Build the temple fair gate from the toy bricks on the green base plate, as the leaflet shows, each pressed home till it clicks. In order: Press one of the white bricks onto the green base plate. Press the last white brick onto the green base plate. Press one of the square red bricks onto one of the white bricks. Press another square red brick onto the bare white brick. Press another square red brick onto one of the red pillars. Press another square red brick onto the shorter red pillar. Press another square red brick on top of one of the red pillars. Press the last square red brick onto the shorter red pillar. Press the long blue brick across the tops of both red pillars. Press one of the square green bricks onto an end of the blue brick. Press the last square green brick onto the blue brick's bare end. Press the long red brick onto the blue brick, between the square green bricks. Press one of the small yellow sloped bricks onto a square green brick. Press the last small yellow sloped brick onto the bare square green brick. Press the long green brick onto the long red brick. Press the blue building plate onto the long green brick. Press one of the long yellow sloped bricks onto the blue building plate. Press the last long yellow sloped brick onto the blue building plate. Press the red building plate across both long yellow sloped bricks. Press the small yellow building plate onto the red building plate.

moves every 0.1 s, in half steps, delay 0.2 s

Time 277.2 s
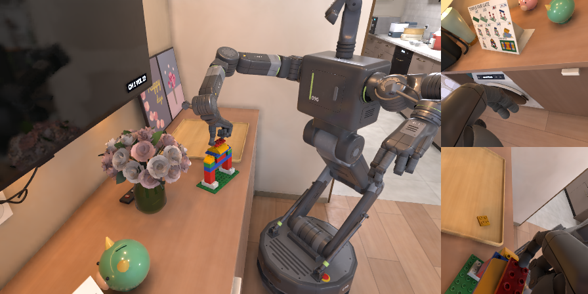C528 R496628505500600499554501584030t516517608i516578608m506545563r490543556l478542550e504557551 L597591392500600500584500554078t515500624i524407626m506407625r490460566l479461560e694548419

R502500499
R500500500
R496500501
R495500504
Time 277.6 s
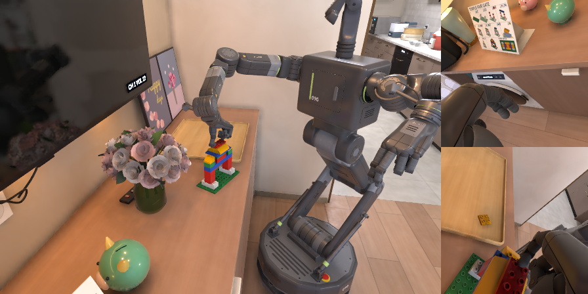C528 R496629504500600499554501584030t517517608i516578608m506545563r490543556l478542550e504558551 L597591392500600500584500554078t515500624i524407626m506407625r490460566l479461560e694548419

R496500508
R498500507
R501500504
R503502501
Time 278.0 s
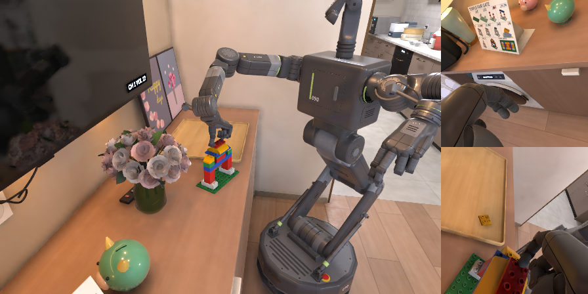C528 R496629505500600499554501584030t516517608i516578608m506545563r490543556l478542550e504558551 L597591392500600500584500554078t515500624i524407626m506407625r490460566l479461560e694548419

R503504501
R501512502
R501520502
R501520502
hold
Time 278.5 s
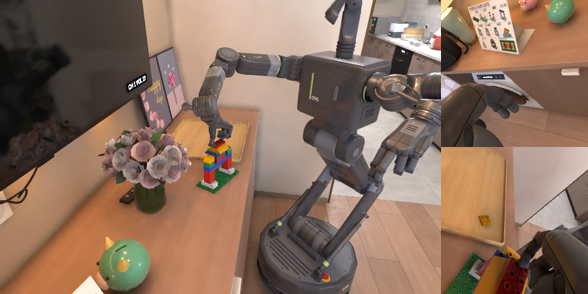C528 R496630505500600499554501584030t517517607i516578608m506545563r490543556l478542550e504558551 L597591392500600500584500554078t515500624i524407626m506407625r490460566l479461560e694548419

hold
R499524503
R497528503
R497532503
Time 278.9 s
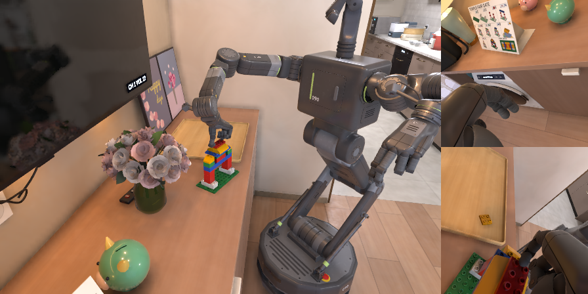C528 R496630505499600499554501584030t517517607i516579607m506545563r490543556l478542550e504558551 L597591392499600500584500554078t515500624i524407626m506407625r490460566l479461560e694548419

R497532503
hold
R497532503
hold
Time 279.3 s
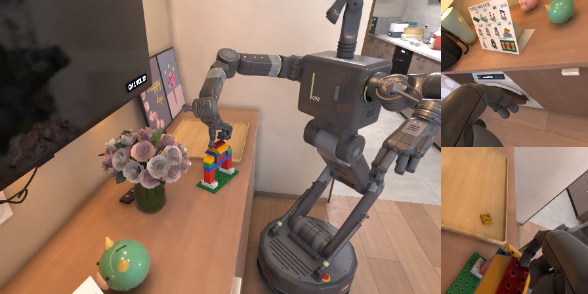C528 R495631505499600499554501584029t516518606i516580606m506545563r490543556l478542550e504559551 L597591392499600500584500554078t515500624i524407626m506407625r490460566l479461560e694548419

hold
R499516503t500507499i501491499
R500504500t500502500i500497500
R500502500t500499500i500500501
R500500500i500501502
R501498502t500497501i500502504
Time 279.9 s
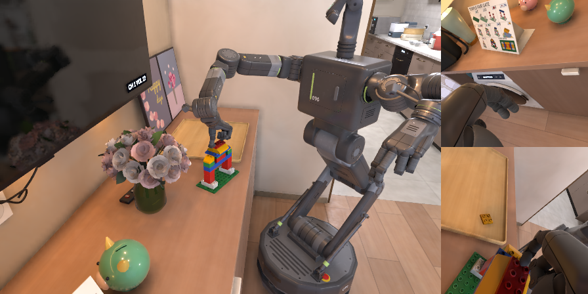C528 R495631505499600499554501584029t516518606i516580606m506545563r490543556l478542550e504559551 L597591392500600500584500554078t515500624i524407626m506407625r490460566l479461560e694548419

R501494502t500496502i499503505
R502472506498498501500t499495504i499506508
R504450518498494501500t498495503i499507507
R510442549498484501500t499497503i500502502m500499503r500499502l500499501e496452552
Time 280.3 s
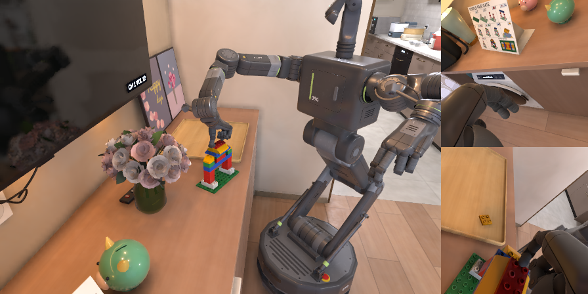C528 R496630505500600500554500584030t516517608i516579609m506545563r490543556l478542550e504559551 L597591392500600500584500554078t515500624i524407626m506407625r490460566l479461560e694548419

R519448582500474500500t500502497i500495495m500499511r500497510l501497509e494450578
R525468606500468500500t501509496i501489493e495462599
R528486615502468499500t502512496i502487495r500499507e498476602
R529498617502468499500t502511498i502489497
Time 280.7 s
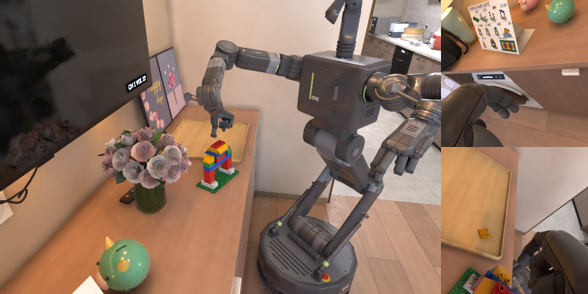C528 R498620513499600499545501589036t515512610i515583613m506543567r490541559l478540553e503550561 L596591392500600501584500554078t515500624i524407626m506407625r490460566l479461560e694547419

R528498615502466499500t501509499i501494499m500500501
R528508615501466497500i501495500
R524518610501466497500t499495500i500498500
R521548594502466499500t500501498i501491497m500500498r500500498l500501498
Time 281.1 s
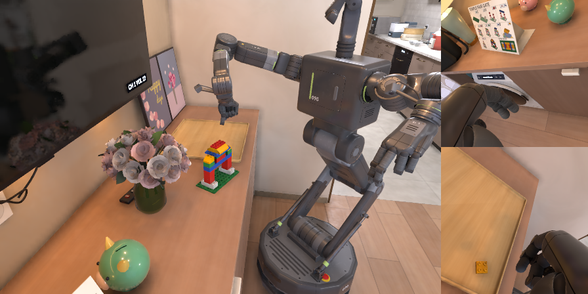C528 R503618536499600499523501597015t517526606i517569608m506543574r490540566l479539559e504547583 L597591392500600500584500554078t515500624i524407626m506407625r490460566l479461560e694547419

R517578570502466499500t500499500i500498500m500501500r499500500l500500501e508532548
R509602539502468499500t501503500m500500501r500500501l500500501
R501612516502466499500i500499500m500500501r500500501l500500501
R499616503502466499500t501507498i501492497m500500497r500500498l500500498
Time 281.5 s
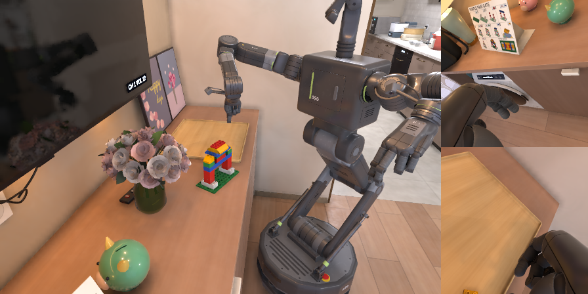C528 R508628555500600499499501600011t517527606i518563606m506543573r490540565l479539559e507552600 L597591392499600500584500554078t515500624i524407626m506407625r490460566l479461560e695547420

R499610498500468500500t500501500i500499500m500500499r500500499l501500500
R500594500500476500500i499504501m500500501r500500501e490562482
R500572500498484501500i499505502l500500501
R499540503
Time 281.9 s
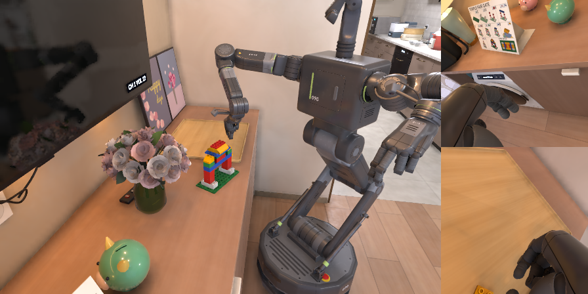C528 R509651557501600500476500597005t518531605i518560606m506544572r490540565l479539559e504562595 L597591392500600500584500554078t515500624i524407626m506407625r490460566l479461560e695547420

R498514501
R498500501501500502500
hold
R500500500500500500500
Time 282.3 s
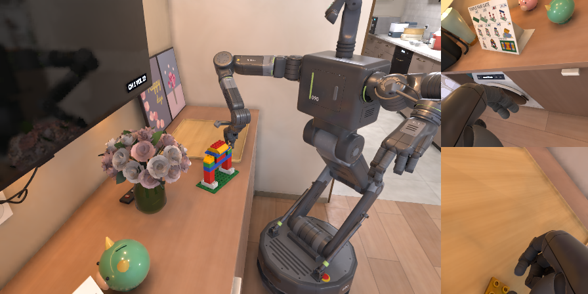C528 R509661557500600500469500595010t517529606i517565608m506543574r490540566l478539560e503569594 L597591392500600500584500554078t515500624i524407626m506407625r490460566l479461560e694547419

R500508500
R503520501
R503532503e501532504
R503538503e503540503
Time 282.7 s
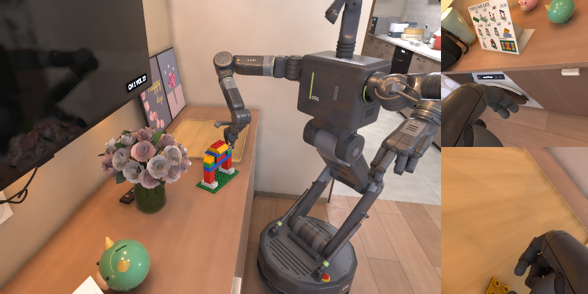C528 R509661557500600500469500595010t517529606i517565608m506543574r490540566l478539560e503569593 L597591392500600500584500554078t515500624i524407626m506407625r490460566l479461560e695547419

R501536504
R500528500
R500520500t500505500i501495500
hold
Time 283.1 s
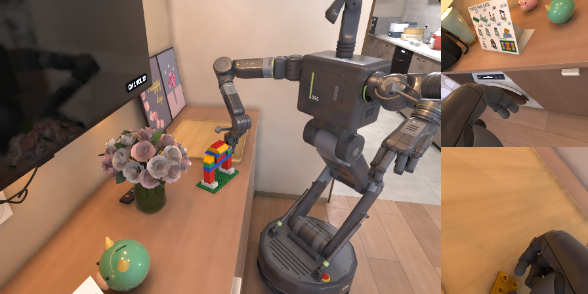C528 R509668557500600500469500595010t517529606i517565608m506543574r490540566l478539560e503576593 L597591392499600500584500554078t515500624i524407626m506407625r490460566l479461560e695547419

R498504501i500495500
Rt500500499i500498499r500500499
R501504502t501504497i501494497m500500498r500500498l501500498
Rt501508496i502491495m500500497r500500497
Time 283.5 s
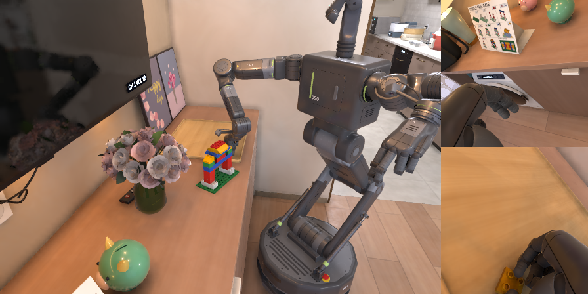C528 R509670557500600500469500595007t517531607i518563609m506543574r490540566l478539560e503577592 L597591392499600500584500554078t515500624i524407626m506407625r490460566l479461560e695547419

Rt501509496m500500497r500500497l501500497
Rt501510496i502490496m500500497r500500497
Rm500500497r500500497l501500497
Rm500500497r500500497
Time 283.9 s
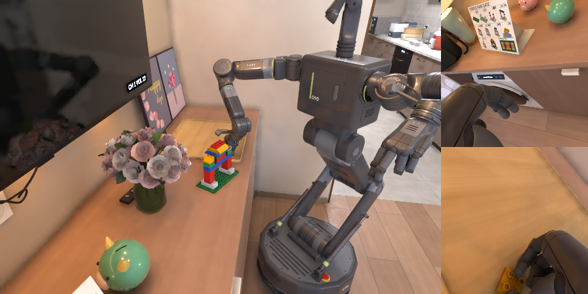C528 R509671557500600500469500595007t518531606i518562608m506543571r490540564l479539557e503577592 L597591392500600500584500554078t515500624i524407626m506407625r490460566l479461560e695547419

R498496501
R498486501i501490495m500500497r500501497l500500498
R498462501
R500438500500498500500m500500497r500501497l500501498
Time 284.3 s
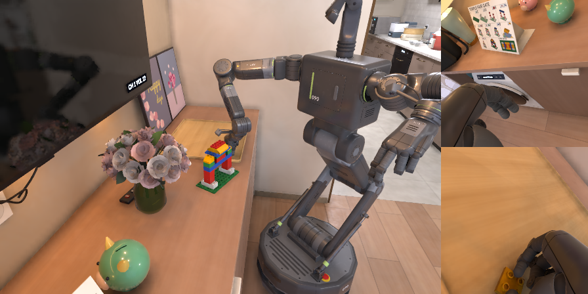C528 R509670557500600500469500595007t518531607i518562608m506544568r490540560l479539555e503577592 L597591392500600500584500554078t515500624i524407626m506407625r490460566l479461560e695547419

R500410500500490500500
R500394500500482500500i502490495m500501498r500501498l500501499
R498384501500478500500
R497384499500476500500e516440535
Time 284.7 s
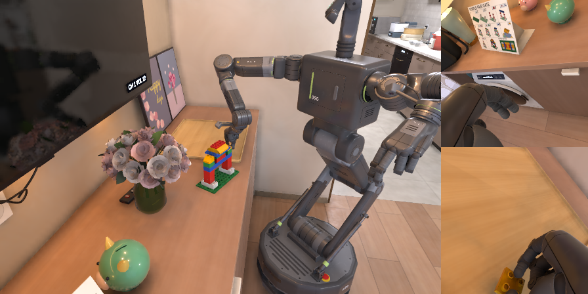C528 R509659557500600500466500594007t518531607i518562608m506544565r490541557l479540552e504571596 L597591392500600500584500554078t515500624i524407626m506407625r490460566l479461560e695547419

R496384489502474499500m500501499r499502499l500501499
R491390473502474499500
R483406444502476499500e497448472
R477430419500476500500e490436434
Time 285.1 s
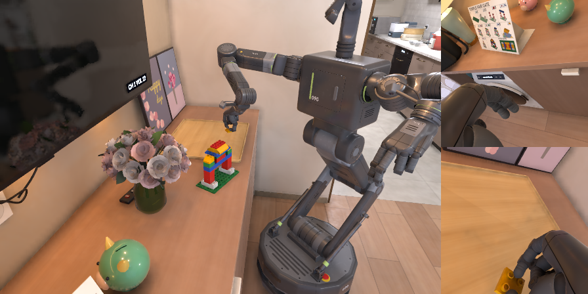C528 R509636556500600500451500587008t518531607i518562608m506545563r490542556l478541551e507559604 L597591392500600500584500554078t515500624i524407626m506407625r490460566l479461560e694548419

R472456398500474500500e486442408
R470476390500474500500e487462403
R468492386499474498500e487484405
R467502389499476498500e490494408
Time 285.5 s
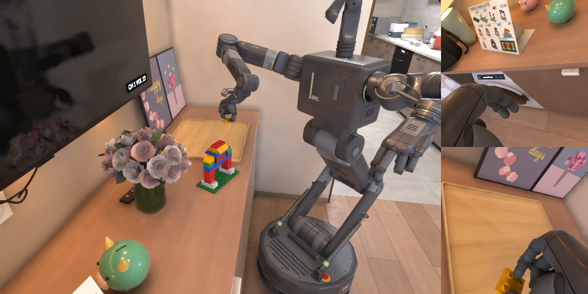C528 R505620542500600500437500577008t518531607i518562608m506545563r490543556l478541551e506548593 L597591392500600500584500554078t515500624i524407626m506407625r490460566l479461560e695547419

R468508391500476500500
R471514396498476501500
R476526417498480501500
R483532444498488501500
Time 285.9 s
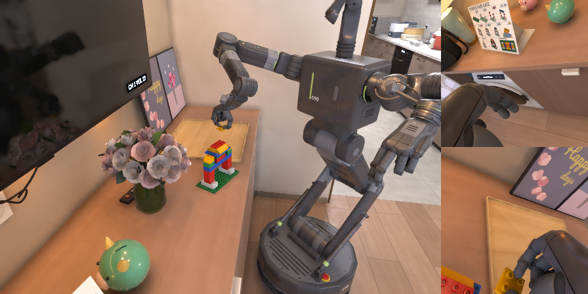C528 R499620519501600501424500565008t518531607i518562608m506545563r490543556l478541551e504545574 L597591392500600500584500554078t515500624i524407626m506407625r490460566l479461560e694547419

R491524473498494501500
hold
R499500503
hold
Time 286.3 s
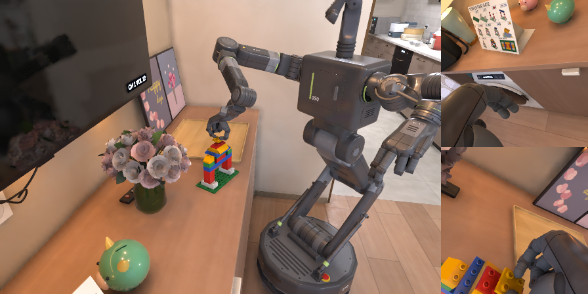C528 R496625506501600501418500557008t518531607i518562608m506545563r490543556l478541551e503549563 L597591392500600500584500554078t515500624i524407626m506407625r490460566l479461560e694547419

hold
R501506502496496501500
R501510504494492502500
R501510504
